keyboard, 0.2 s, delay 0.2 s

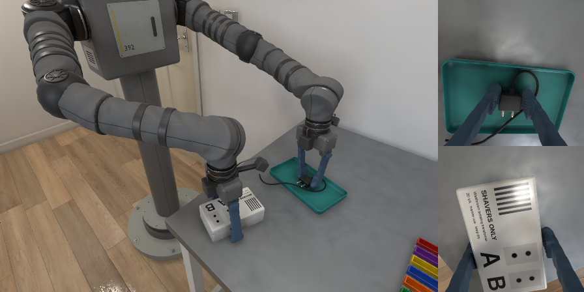R 9 495 364, 5 100 0, 43 -2 -90, 98. L 263 488 501, 6 99 -11, 49 -12 -87, 34. Camera 511, -1 59 81, 100 2 0

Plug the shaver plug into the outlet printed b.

R> x19 L> x9
